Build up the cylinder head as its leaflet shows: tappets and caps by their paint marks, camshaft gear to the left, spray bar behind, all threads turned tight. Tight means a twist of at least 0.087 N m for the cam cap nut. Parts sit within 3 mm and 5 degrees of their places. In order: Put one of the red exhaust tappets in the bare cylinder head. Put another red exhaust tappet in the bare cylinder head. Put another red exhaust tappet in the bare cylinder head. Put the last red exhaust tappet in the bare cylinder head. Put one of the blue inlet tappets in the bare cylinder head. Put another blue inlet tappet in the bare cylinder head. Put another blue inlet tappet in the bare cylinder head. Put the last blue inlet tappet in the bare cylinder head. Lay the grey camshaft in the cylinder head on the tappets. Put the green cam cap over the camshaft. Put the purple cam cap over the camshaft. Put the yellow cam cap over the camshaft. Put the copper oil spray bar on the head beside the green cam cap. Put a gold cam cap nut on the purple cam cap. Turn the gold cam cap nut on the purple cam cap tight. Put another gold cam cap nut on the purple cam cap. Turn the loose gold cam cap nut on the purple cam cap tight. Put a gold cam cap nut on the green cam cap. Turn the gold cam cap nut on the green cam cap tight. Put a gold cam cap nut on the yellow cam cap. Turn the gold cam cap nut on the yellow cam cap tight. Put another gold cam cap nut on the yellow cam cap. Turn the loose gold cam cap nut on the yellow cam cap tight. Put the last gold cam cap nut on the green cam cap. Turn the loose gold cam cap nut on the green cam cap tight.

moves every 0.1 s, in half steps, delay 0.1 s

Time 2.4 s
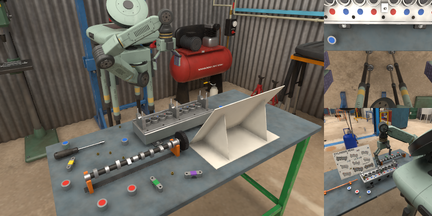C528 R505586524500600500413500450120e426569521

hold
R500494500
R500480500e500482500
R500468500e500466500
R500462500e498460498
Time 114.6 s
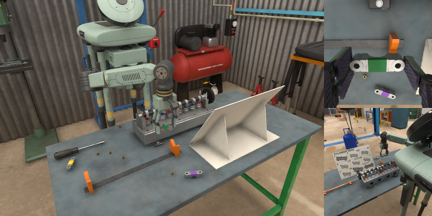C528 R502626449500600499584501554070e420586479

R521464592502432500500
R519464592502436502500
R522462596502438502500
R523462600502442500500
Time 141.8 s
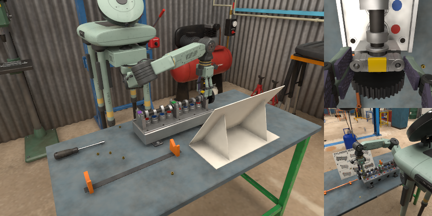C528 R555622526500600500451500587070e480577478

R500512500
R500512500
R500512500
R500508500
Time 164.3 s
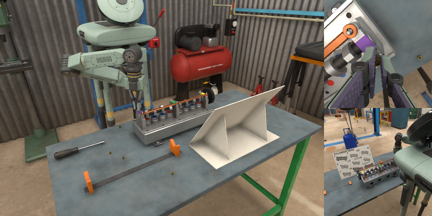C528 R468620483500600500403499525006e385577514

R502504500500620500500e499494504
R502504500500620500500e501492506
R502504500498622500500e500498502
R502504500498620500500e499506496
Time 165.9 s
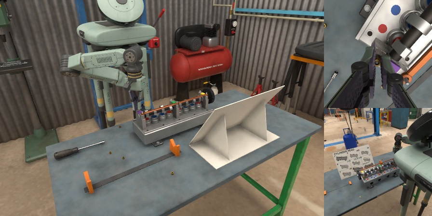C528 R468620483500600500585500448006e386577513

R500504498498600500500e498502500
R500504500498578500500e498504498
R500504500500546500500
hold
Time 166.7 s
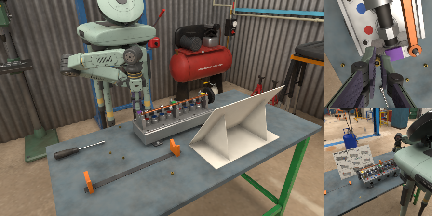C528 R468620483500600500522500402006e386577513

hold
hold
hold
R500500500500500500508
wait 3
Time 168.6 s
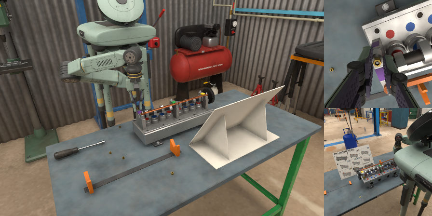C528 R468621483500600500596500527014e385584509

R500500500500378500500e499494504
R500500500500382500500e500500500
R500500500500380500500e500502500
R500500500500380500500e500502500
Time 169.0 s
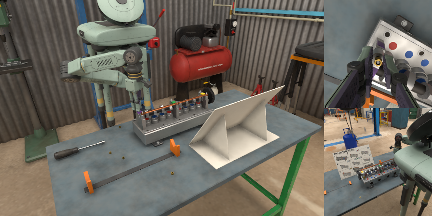C528 R468620483500600500544500590014e385584509

R500500500500380500500e500498502
R500500500500380500500e500500500
R500500500500384502500e500498500
R500500500500382502500e500498500
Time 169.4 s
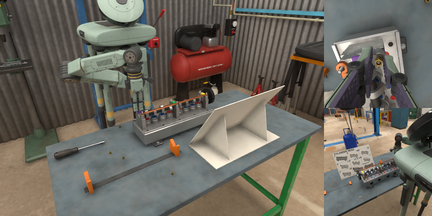C528 R468621483500600500460500592014e385584509

R500500500500382500500e500500500
R500500500500380500500e498502500
R500500500500382500500e500504498
R500500500500380502500e502502498
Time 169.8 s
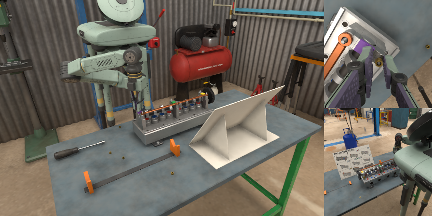C528 R468620483500600500405500530014e385584509

R500500500500380502500e500496502
R500500500500396500500e500504498
R498500498500414500500
R498500498500450500500
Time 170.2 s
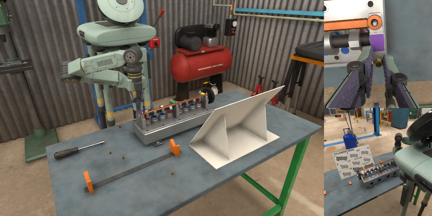C528 R468620483500600500413500450014e385584508

R500500498500478500500
R500500500
hold
R500502500500502502492
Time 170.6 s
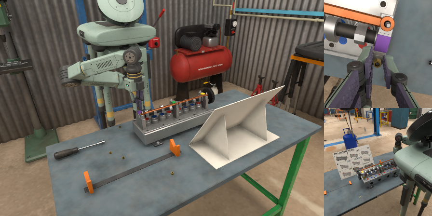C528 R468620483501600500427500432014e386588506

R500500500
hold
hold
hold
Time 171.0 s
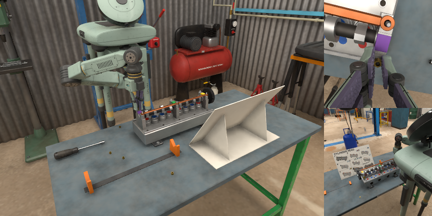C528 R468621483499600500427500432008e386588506

hold
hold
R500498500500522498500e497482515
R500498500500552498500
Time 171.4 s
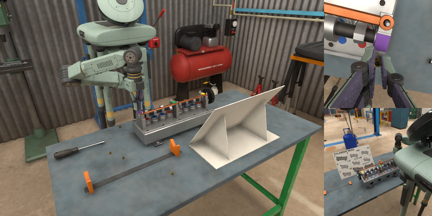C528 R468621483500600500426500433007e386588506

R500498500500584500500
R500498500500606500500
R500498500500614500500e499464529
R500498502498620500500e500488510
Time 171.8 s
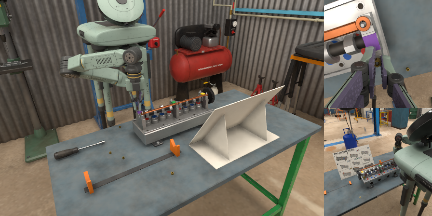C528 R468621483500600500401500490007e385579512

R500498502500620500500e500502500
R500498502500618500500e500502498
R500498500498618500500e499504496
R500498500498618500500e499506494
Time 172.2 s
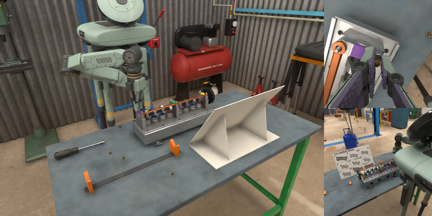C528 R468621483500600501427499568007e385578514

R502498500498620498500e501496504
R502498500500618498500e501490508
R502498500500620500500e501494504
R500498500500620500500e502502498
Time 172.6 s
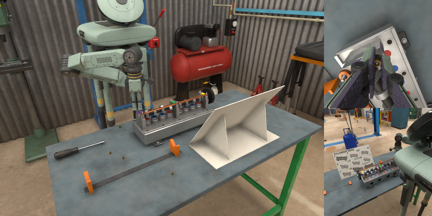C528 R468621483500600500504500600007e385577514

R500498500498620500500e501506494
R500498498498618500500e501506494
R500498498500620500500e501502496
R500498498500620500500e502500498
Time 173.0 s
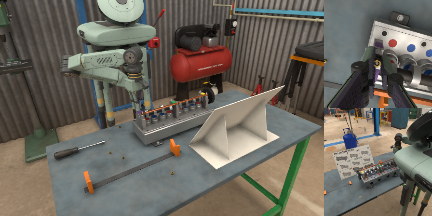C528 R468621483500600500578500562007e385578513

R500498498498620500500e500498500
R500498498498618500500e501496504
R500498498500620500500e501494504
R500498498500622500500e500498500
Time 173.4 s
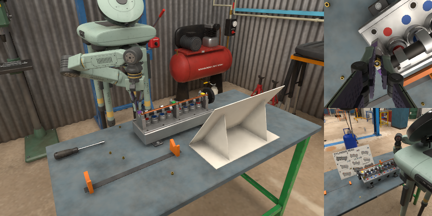C528 R468621483500600500598500482007e385578513

R500498498500620500500e500500498
R498498498498616500500e500500500
R498498500500606500500e500502500
R498498500500584500500e500498502
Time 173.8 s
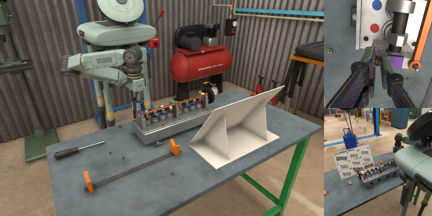C528 R468621483500600500552500414007e385578513

R500498500500552500500e502498500
R500498500500520500500
hold
hold
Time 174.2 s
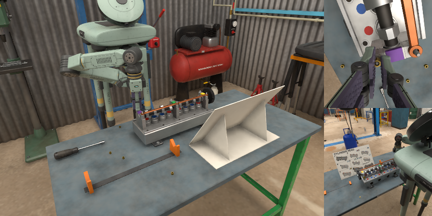C528 R468621483500600500522500402007e385578513

hold
hold
R500496500
hold
hold
R500496500500500500508
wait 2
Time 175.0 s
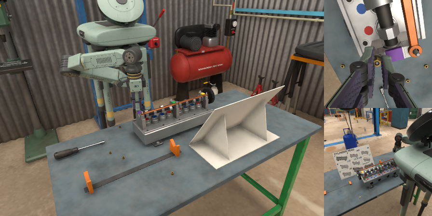C528 R468620483500600500522500402012e385578513

hold
R500500500500490502500
R500498502500462502500
R500498502500432500500
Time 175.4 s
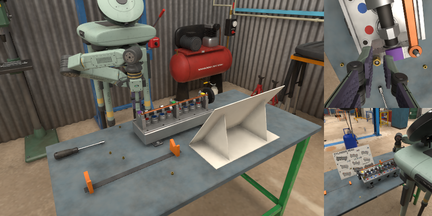C528 R468620483500600500527500404015e386578513

R500498502500404500500e498534478
R500500500500390500500e500518488
R500500500500382500500e500504498
R500500500500380500500e500500500
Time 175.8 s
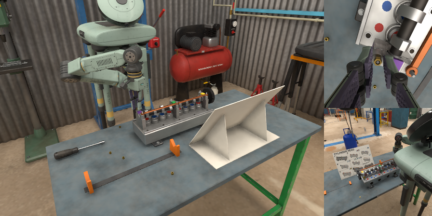C528 R468620483500600500582500443015e386583509

R500500500500378500500e500500500
R500500500500380500500e500498502
R500500500500382500500e500498502
R500500500500382500500e500500500
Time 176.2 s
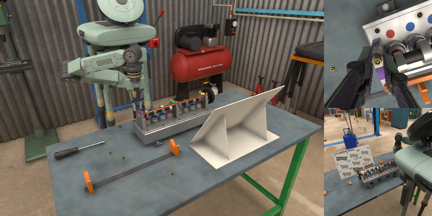C528 R468620483500600500596500526015e385583509

R500500500500382500500e500500500
R500500500500380502500e500498500
R500500500500382502500e498500500
R500500500500380500500e500504498
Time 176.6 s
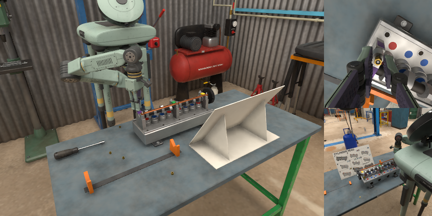C528 R468620483500600500544500590015e386583509

R500500500502380500500e500504498
R500500500500380500500e500500500
R500500500500380500500e502496502
R500500500500380500500e500498502
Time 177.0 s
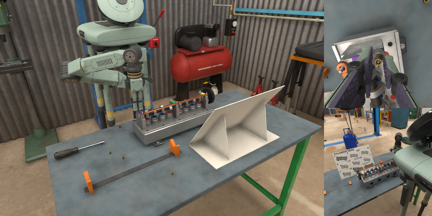C528 R468620483500600500460500592015e386584508

R500500500500382502500e500496502
R500500500500380500500e500500500
R500500500500382500500e502502498
R498500500500378500500e500502500
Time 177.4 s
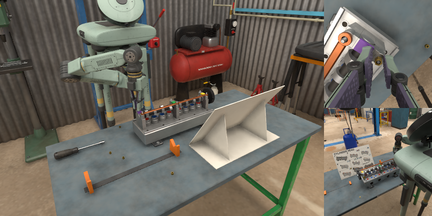C528 R468620483500600500405500530015e386583509

R500500500500380502500e500498500
R500500500500388502500e501504496
R500500498500404500500e501510494
R498500498502430500500e498500502
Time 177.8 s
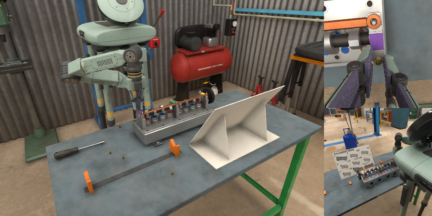C528 R468620483500600500413499451015e386584508

R498500500500464500500
R500500500
R500500500500500500500
hold
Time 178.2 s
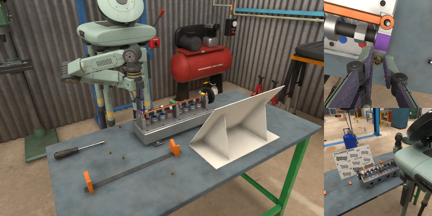C528 R468620483500600500427500432015e385584509

R500500500500500500492
R500500500500500500500
hold
hold
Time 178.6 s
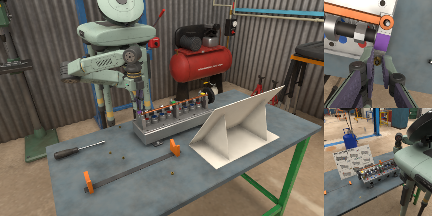C528 R468620483500600500427500432008e385584508

hold
hold
R500500500500510500497
R500502500500538500500e500472520
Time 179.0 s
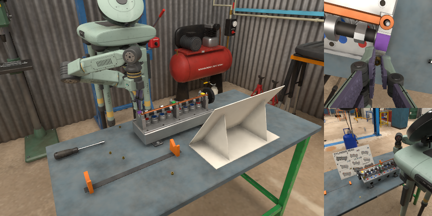C528 R468620483500600500426500432007e385584508

R500502500500568500500
R500504500500596500500e499462529
R500504500500610500500e500484512
R500504500500618500500e500498502
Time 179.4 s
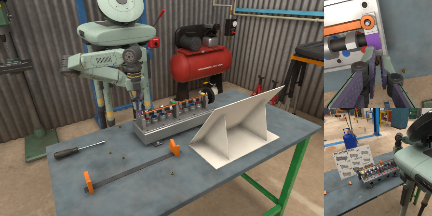C528 R468620483500600500402500480006e385578513

R500504500500618500500e500502500
R500504500500620500500e500502500
R502504500498620500500e500504498
R502504500498620500500e499506496
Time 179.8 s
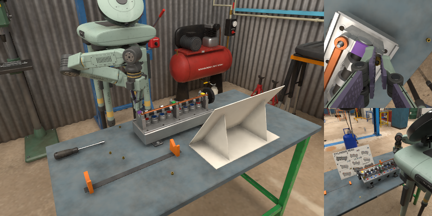C528 R468620483500600501421500561006e385577514

R502504500500618500500e499506494
R502504500500620500500e499506494
R502504500498620500500e500498502
R502504500498620500500e501496504
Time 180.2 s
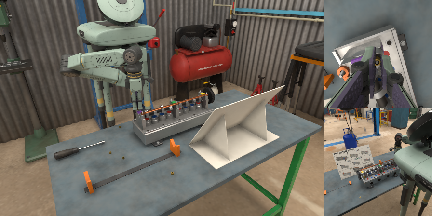C528 R468620483500600500493500600006e385578513

R502504498500622500500e500496502
R502504498500620500500e497504496
R502504498498620500500e499508494
R500504498498620500500e499510494
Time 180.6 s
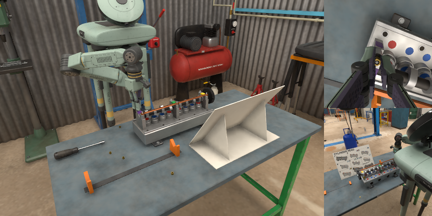C528 R468620483500600501572500570006e386577514

R500504498498618500500e499506496
R500504498500618500500e499506496
R500504498500620500500e500504498
R500504498500616500500e500498502
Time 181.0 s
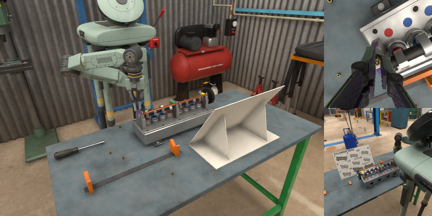C528 R469620483500600500600500491006e386578513

R500504498498620500500e500496502
R500504498498618500500e500500500
R500504498500614500500e500500500
R500504498500594500500e500500502
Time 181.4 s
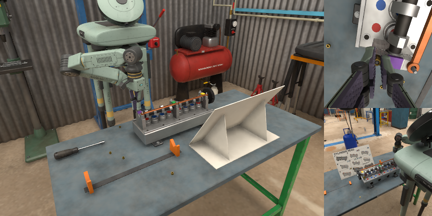C528 R468620483500600500560500420006e386577513

R500504500500570500500e499496504
R500504500500536500500
hold
hold
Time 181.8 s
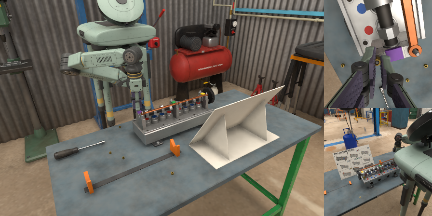C528 R468620483500600500522500402006e386576514

R500500500500500500500
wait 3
R500500500500500500508
hold
hold
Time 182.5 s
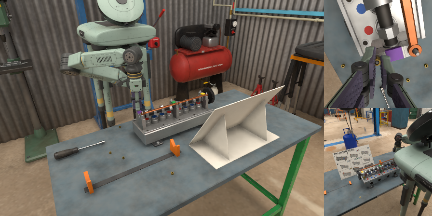C528 R468620483500600500521500402007e386576514

hold
hold
R500502500500480500500
R500504502500452500500
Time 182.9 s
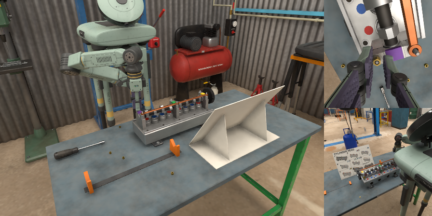C528 R468620483500600500521500402014e386576514

R500504502500422500500
R500502500500398500500e501540471
R500502500500386500500e501520486
R500502500500382502500e500500498
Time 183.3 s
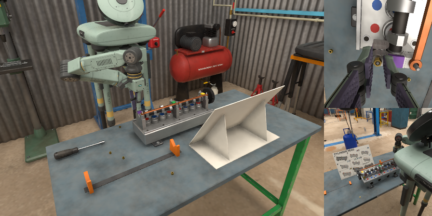C528 R468621483500600500566500425014e385583509

R500500500500382502500e501502496
R500500500500378500500e501506496
R500500500500382500500e498500502
R500500500500382500500e499492506
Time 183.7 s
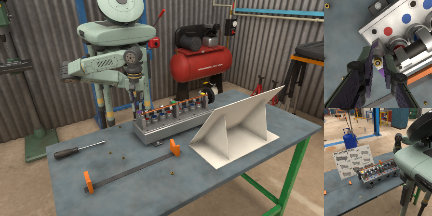C528 R468621483500600500600500501014e385584508

R500500500500382500500e499492506
R500500500502380500500e499506496
R498500500500382500500e501508496
R500500500500380500500e500502500
